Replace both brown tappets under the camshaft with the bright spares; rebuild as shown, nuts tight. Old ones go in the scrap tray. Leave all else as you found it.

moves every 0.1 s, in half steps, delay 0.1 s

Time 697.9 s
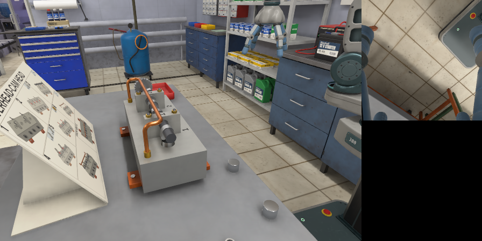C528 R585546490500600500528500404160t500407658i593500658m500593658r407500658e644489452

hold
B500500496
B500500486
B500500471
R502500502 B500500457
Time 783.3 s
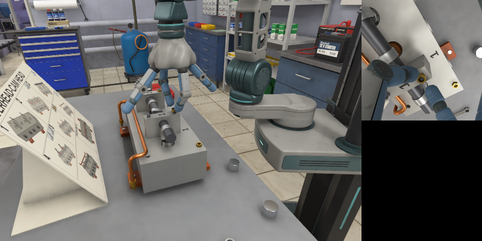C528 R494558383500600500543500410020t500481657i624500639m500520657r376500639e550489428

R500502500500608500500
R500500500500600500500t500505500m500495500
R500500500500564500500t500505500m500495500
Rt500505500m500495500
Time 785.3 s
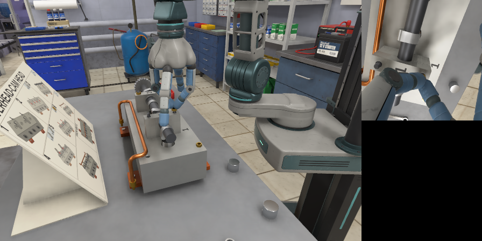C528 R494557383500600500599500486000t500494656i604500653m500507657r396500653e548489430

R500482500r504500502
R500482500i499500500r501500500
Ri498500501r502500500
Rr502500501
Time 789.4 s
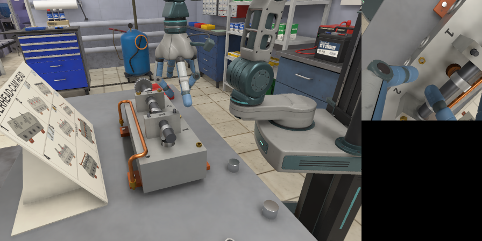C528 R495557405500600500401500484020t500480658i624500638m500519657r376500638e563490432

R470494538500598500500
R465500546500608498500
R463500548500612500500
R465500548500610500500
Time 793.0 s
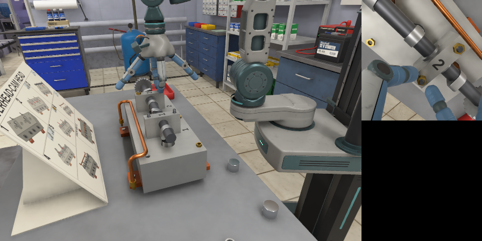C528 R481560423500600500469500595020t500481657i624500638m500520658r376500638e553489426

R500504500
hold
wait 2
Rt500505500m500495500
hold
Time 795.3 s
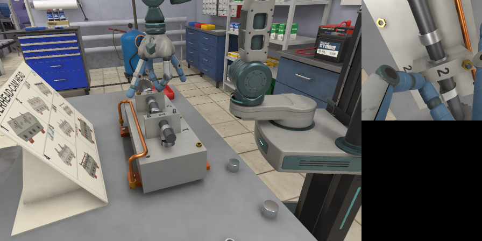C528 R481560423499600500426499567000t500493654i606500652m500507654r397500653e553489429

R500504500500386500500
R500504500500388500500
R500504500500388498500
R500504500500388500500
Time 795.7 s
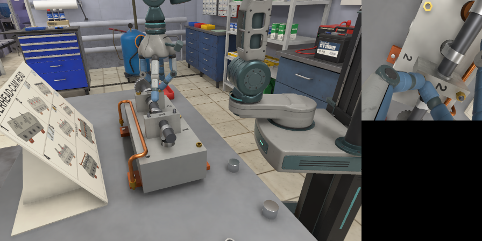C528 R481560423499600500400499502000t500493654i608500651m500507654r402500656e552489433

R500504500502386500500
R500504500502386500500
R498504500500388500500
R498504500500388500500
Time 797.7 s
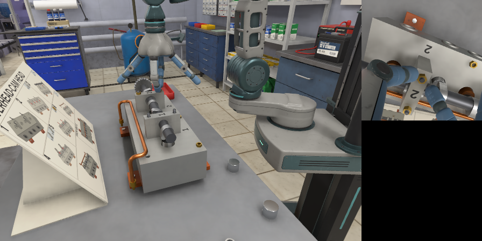C528 R481559424499600500480500402020t500480657i623500639m500520657r376500638e551489440

R500500500498622500500
R500500500498620498500e501500488
R500500500500620498500
R500500500500622500500
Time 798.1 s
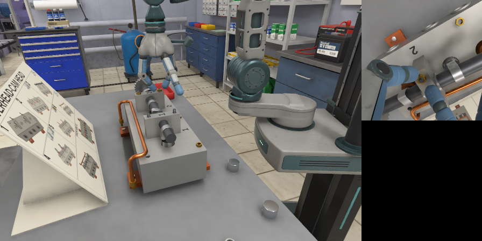C528 R481559423500600500411500455020t500480657i624500638m500520657r375500638e552489436

R500500498500622500500
R500500500500620500500
R500500502500620500500
R500500500500622500500
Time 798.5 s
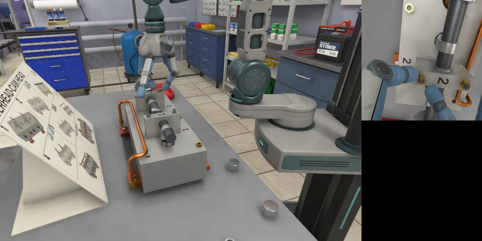C528 R481559423500600500409500541020t500480657i624500638m500520657r375500638e552489431

R500500500498622500500
R500500500500622500500
R502500500500620500500
R500502500500620500500
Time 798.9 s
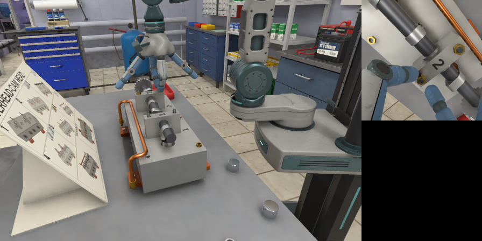C528 R481559424500600500476500597020t500480657i624500638m500520657r375500638e553489426

R500504500500622500500t500504500m500495500
R500504500500622500500
R500502500500612500500t500504500m500495500
R500500500500570500500t500504500m500495500
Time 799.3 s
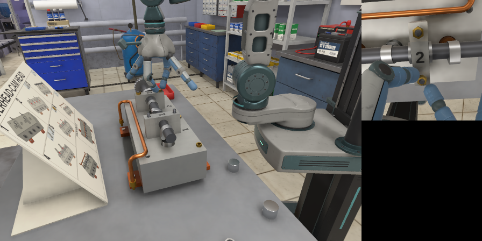C528 R481560423500600500560500580014t500483657i624500638m500517658r375500638e553489420

R500500500500526500500t500504500m500495500
Rt500504500m500499500
Rt500505497m500491495r501500501
Ri498500501r502500502
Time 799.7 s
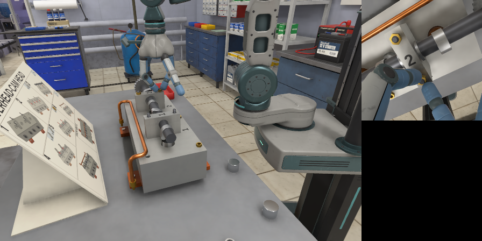C528 R481560423500600499582500557007t500487658i624500638m500513658r375500638e553489418

R500502500500474500500t500505497i498500502m500490495r503500502
R500504500500426500500t500503499i497500503m500493497r503500502
R500506500500390500500i496500504r503500502
R498506500500378500500t500502500i497500503m500495498r504500503
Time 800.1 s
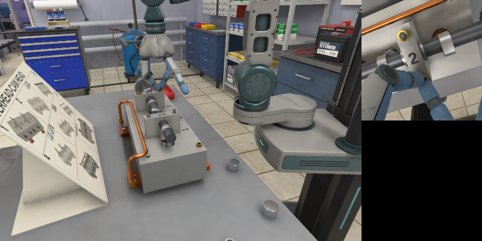C528 R481560423500600500567500574000t500491655i622500640m500507655r379500640e553489419

R498506500500376500500t500502499i499500501m500494497r502500502e500500532
R498506500500376500500t500502499m500492496r502500502
R498506500500376500500t500503499r502500502
R498506498500376500500t500504498i499500500m500490495r504500503
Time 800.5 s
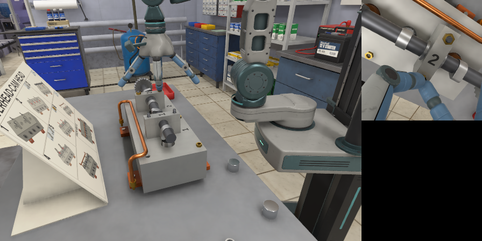C528 R481559424500600500484500599000t500493655i619500642m500507655r381500642e553489425

R498506498500376500500
R498508498500376500500t500505497i498500502m500488493r503500502
R500508498500376500500t500506496i495500504m500487492r502500502
R500508498500376500500
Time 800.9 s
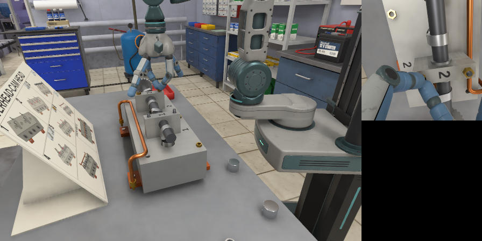C528 R481559424499600500413500549000t500493655i618500643m500507655r385500645e553489431

R500508498500378498500t500508496i497500502m500485491r502500502
R500508498502378498500t500509495i497500502m500484490
R500508498502376500500i497500502m500483489r501500500
R500508498500376500500
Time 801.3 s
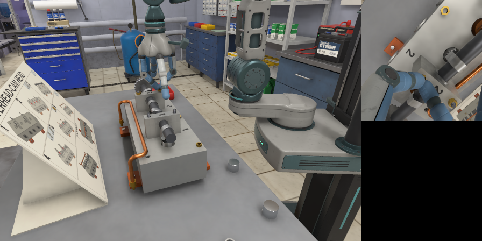C528 R481559424500600500407500463000t500492655i614500646m500506655r387500647e552489435

R500508500500376498500t500511494i498500502m500481488
R500508500500376500500t500511493i498500501m500480486r503500502
R502508500500376500500
R502508500502376500500t500513492i500500499m500478484
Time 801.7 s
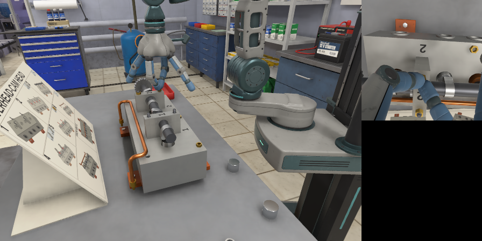C528 R481559423500600500471500404000t500492655i611500648m500506655r388500647e551489440

R500508500502376500500i498500501m500477484r502500502
R500508500500378500500t500514491m500476483r502500501
R500506500500378500500t500512492i499500501m500479485r501500500
R500504500502376500500t500503498i506500496m500492494r494500495
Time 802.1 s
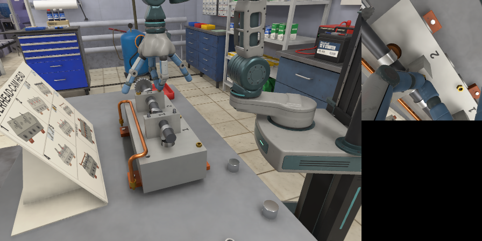C528 R481559423499600500557500418000t500492655i609500649m500506655r391500650e550489443

R500502500502430500500t500492502i513500491m500507501r487500491
R498500502500526500500t500489503i514500489m500513503r486500489
R498498500498594500500t500487504m500515504
R500498500498618500500
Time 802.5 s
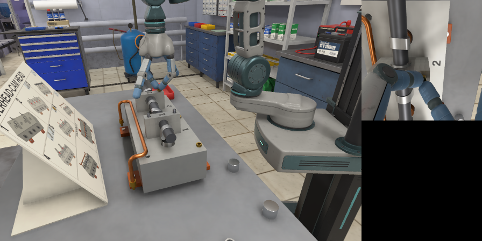C528 R481559423500600500585500447005t500486656i620500642m500510655r380500642e550490444

R502500500500622500500t500498501m500504501
R500500500500624498500
R500500500500622498500
R500500500500622500500
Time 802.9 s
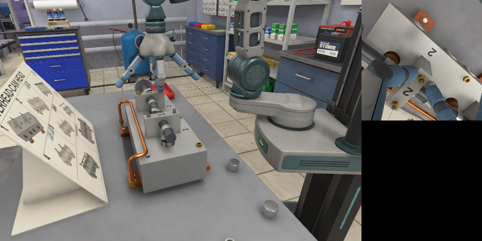C528 R481559423500600500513500401022t500480658i624500638m500521658r376500638e551489441

R500500500500622500500
R500500500500622500500t500500499
R500500500500620500500
R500500500498620500500
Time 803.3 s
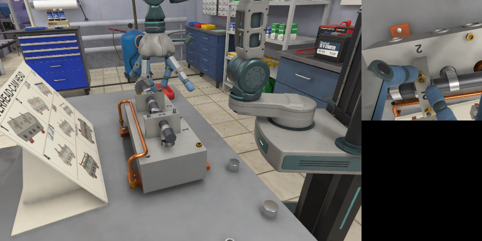C528 R481559423500600500439500421021t500480658i624500638m500520658r376500638e552489437

R500500500498620500500
R500500500500622500500
R500500500500622498500
R500500500500622500500
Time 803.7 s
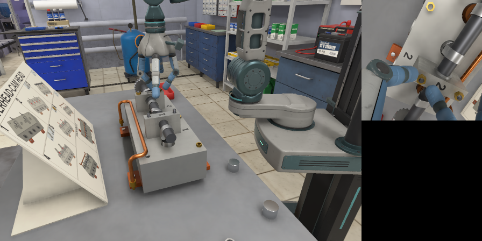C528 R481559423499600500400499509021t500480657i624500638m500520658r376500638e553489432

R500500502500620500500e503500482
R500500500500620500500
R500500500498622500500
R500500500498622500500
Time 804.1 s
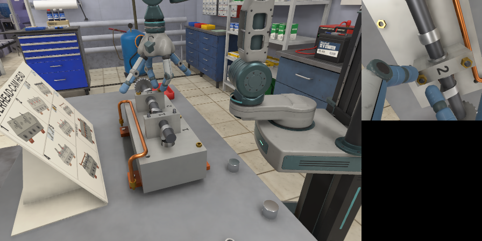C528 R481559424500600500445500583021t500480657i624500638m500520658r376500638e553489428

R502502500500620500500
R500504500500620500500
R500504498500622500500t500504500m500494499
R500502500500622500500
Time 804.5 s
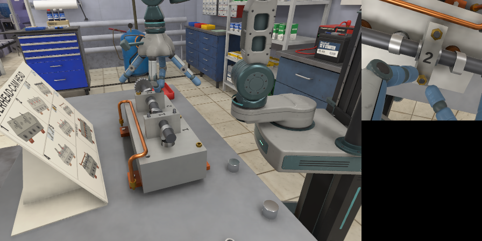C528 R481559423500600500530500595021t500480657i624500638m500520658r376500638e553489422

R500500500500594500500t500504501m500494500
R500500500500546500500t500504500m500495500
Rt500505500m500495500
Rt500506500m500500499
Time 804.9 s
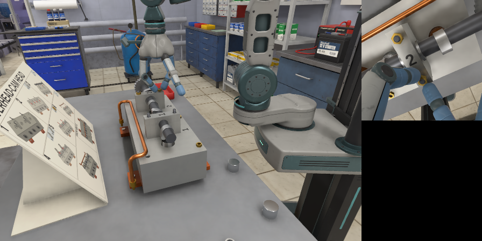C528 R481560423500600499582500557010t500485658i624500638m500514658r376500638e553489418

Rt500506497m500490495
R500502500500492500500t500510494i497500502m500483490r502500502
R500504502500450500500t500504496i496500503m500489495r503500503
R500504500500406500500t500503498i496500503m500492497
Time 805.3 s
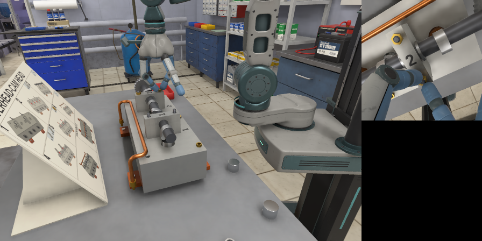C528 R481560423500600500581500559003t500489657i623500639m500511657r377500639e553489418

R498506500502382500500t500501500i496500504
R498506500502376500500m500495498r501500501
R498506498500376500500t500503499i496500503m500494497r501500501e498500532
R498508500500376500500i499500501m500493496
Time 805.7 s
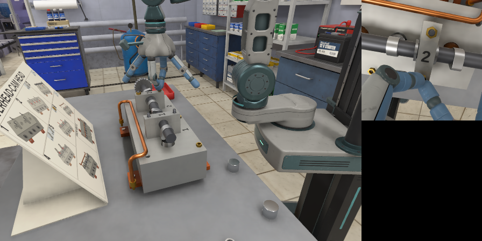C528 R481559424500600500529500596000t500492655i619500642m500507655r379500641e553489422

R498508500500376500500t500504498m500491495r501500501
R498508498500376498500i498500501m500490495r501500501
R498508498500376498500t500505497i499500500m500489494r502500501
R500508498500376500500t500506497i499500500m500488493
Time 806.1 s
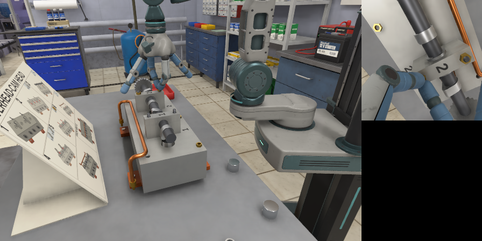C528 R481559424499600500434500575000t500492655i617500644m500507655r380500642e553489429

R500508498500376500500t500507496i497500502m500487492r502500501
R500508498500376500500t500508496m500486492r505500504
R500508498502378498500t500508495m500485490
R500508498502378498500t500509495i498500502m500484490r505500504
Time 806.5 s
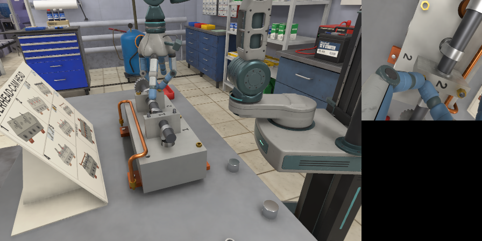C528 R481559424499600500400499495000t500492655i614500646m500506655r383500644e552489434

R500508498500376498500t500510494i498500502m500483489
R502508500500376500500t500511494i498500502m500482488r503500502
R502508500500376500500t500511493i498500501m500481487
R500508500500376500500t500512493i500500499m500480486r502500501
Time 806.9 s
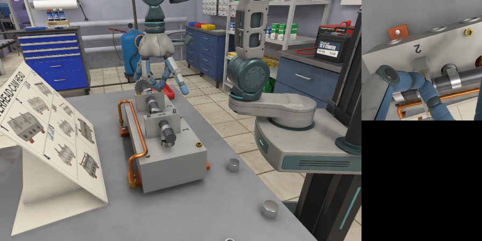C528 R481559423499600500441499419000t500492655i612500648m500506655r388500648e551489438

R500508500502376500500t500513492i501500499m500479485r502500501
R500508500502376500500i498500501m500478485r502500501
R500508500502378500500t500514491i497500502m500477483r502500501
R500508500500378500500
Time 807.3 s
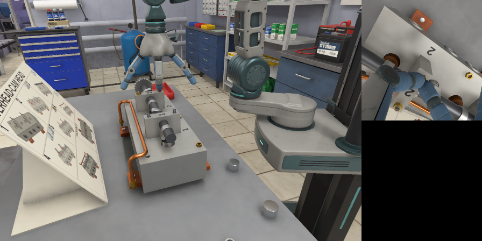C528 R481559423499600500527500404000t500492655i612500648m500506655r391500649e551489442

R500506500500376500500t500508494i502500499m500485489r497500498
R500504500500392500500t500497500i510500493m500500498r490500493
R498502500500476500500t500490503i514500489m500512503r485500489
R498500500500566500500t500488504m500514504
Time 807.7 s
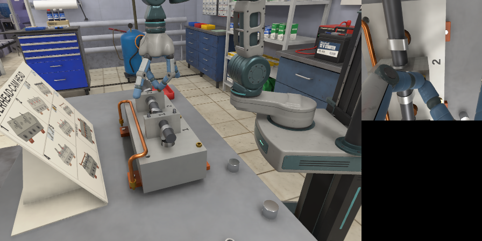C528 R481559423500600500590500457000t500492654i612500647m500506654r388500648e550490445

R500500500500612500500t500488504i507500494m500514504
R500500500500622500500t500496501r497500497
R500498500500622498500m500502501
R500500500500622498500m500499500
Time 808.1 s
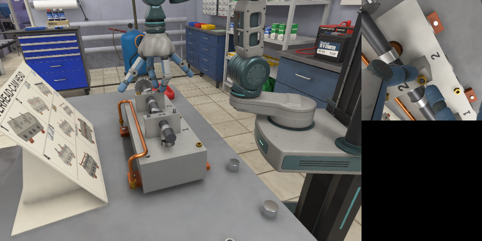C528 R481559423499600500545500411022t500479658i624500638m500520658r377500639e551489443

R500500500500622500500
R500500500500622500500t500501500
R500500500500622500500
R500500500500622500500
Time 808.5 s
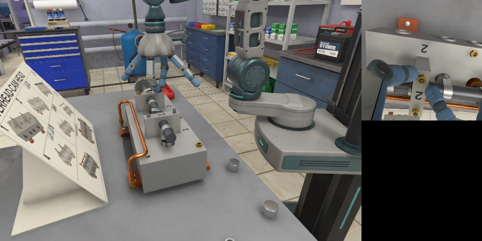C528 R481559423500600500458500409021t500480658i624500638m500520658r376500638e551489439

R500500500498620500500
R500500500498620500500
R500500500500622500500
R500500500500622500500
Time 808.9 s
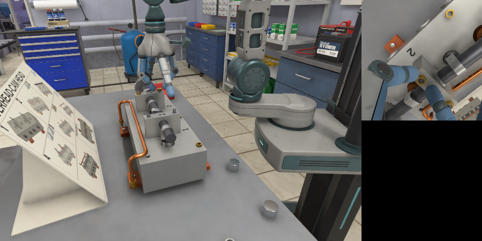C528 R481559423500600500403499475020t500481658i624500638m500520658r376500638e552489434

R500500500500620500500
R500500502498620500500e501500484
R500500500498622500500
R500500500500622500500
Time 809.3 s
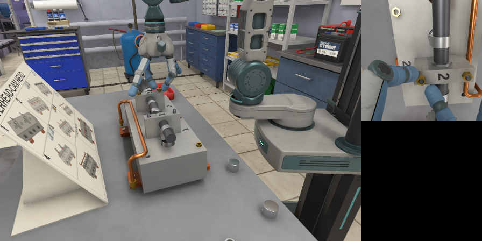C528 R481559423500600500420500560020t500481658i624500638m500520658r376500638e553489430

R502500498500620500500
R500500500500620500500
R500502502500622500500
R500504500500622500500t500506500m500494500
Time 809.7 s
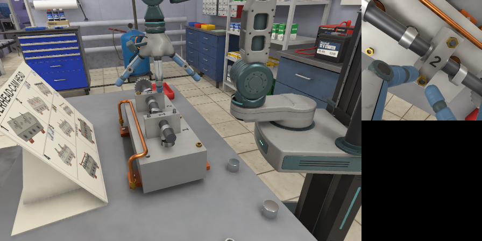C528 R481559423500600500497500600020t500481658i624500638m500520658r376500638e553489424

R500504500500622500500
R500502500500612500500t500506500m500494500
R500500500500572500500t500504499m500494499
Rt500507496i499500501m500490494r501500501
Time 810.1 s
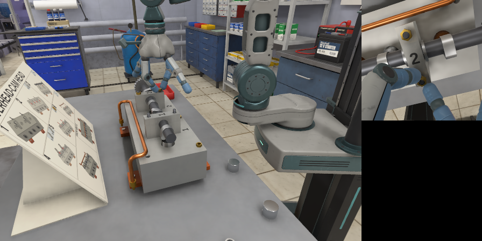C528 R481560423500600500575500566011t500486658i624500638m500515658r376500638e553489419

Rt500519488i494500505m500471481r504500504
Rt500529479i493500506m500458464r507500506
Rt500527479i493500506m500459464
R500504500500472500500t500524482i493500505m500464467r507500505
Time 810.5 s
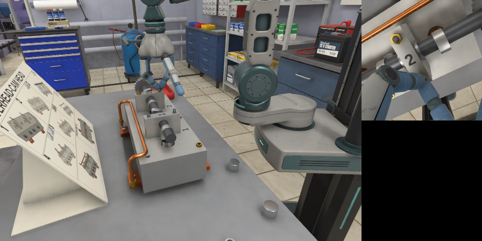C528 R481559423500600500582500557000t500493654i620500641m500507654r379500641e553489418

R500506500500426500500t500524481i493500505m500463466r507500505
R500508500500390500500t500525480i493500505m500463465r507500505
R500508500500378500500i493500505r507500505
R500508500500376500500i493500505r507500505
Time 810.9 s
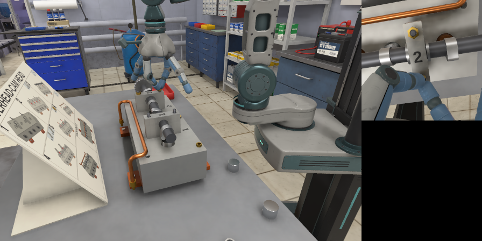C528 R481559424499600500549500587000t500493654i612500648m500507654r387500647e553489421

R498508500500376498500i493500504r507500504
R498508500500376498500i494500504r507500504
R500508500500376500500r506500503e498500534
R500508500500376500500i496500502r507500503
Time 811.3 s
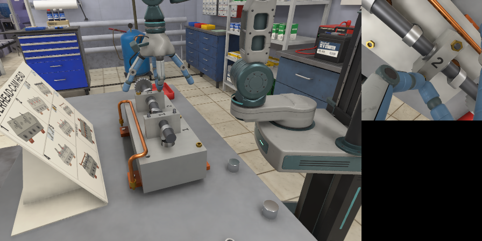C528 R481559424500600500463500593000t500493654i604500653m500507654r396500652e553489426

R500508500500376500500i500500499
R500508498500376498500
R500508498500374498500i498500501r502500501
R500508498502374500500i495500502
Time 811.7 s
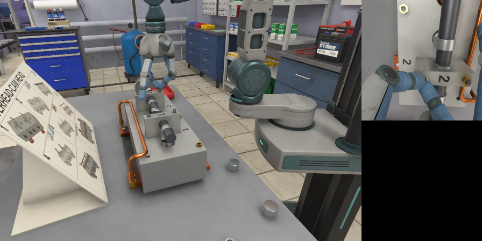C528 R481559424499600500404499529000t500493654i602500654m500507654r402500655e553489432

R500508498500376500500
R500508500500376500500
R500508500502376500500
R500508498502376500500
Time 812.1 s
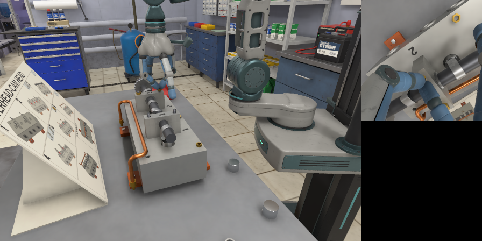C528 R481559424499600499418499443000t500493654i597500656m500507654r403500656e552489437

R500508500502376498500
R500508500500376498500
R500508500500376500500
R500508500500376500500
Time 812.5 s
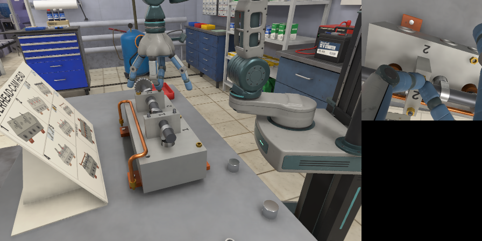C528 R481559424500600500493500400000t500493654i597500656m500507654r403500656e551489441

R500508500502376500500
R500508500502376500500t500522483i503500499m500466469r497500499
R500506500500376500500t500510493i513500493m500482486r488500494
R500504500500430500500t500494501i517500491m500504500r478500487
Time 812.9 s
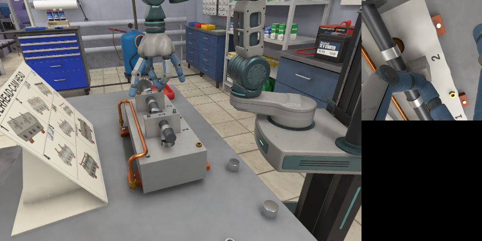C528 R481559423500600500573500432000t500493654i597500655m500507654r402500656e550489444

R500502500500524500500t500488504i520500487m500513504r481500487
R500500500500594500500i516500488r486500490
R500500500500620500500t500491503i509500492m500511504r492500493
R500500500500622500500t500497501i506500495r495500495
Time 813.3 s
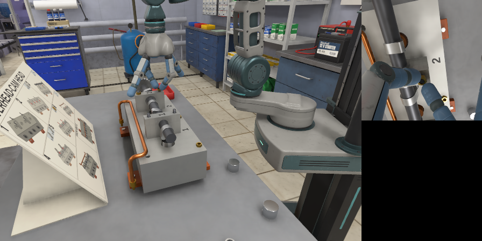C528 R481559423500600500572500431013t500483657i618500643m500515656r381500643e550489444

R500500500500622500500m500501500
R500500500500622500500t500501500r498500498
R500500500498622500500
R500500500498620500500
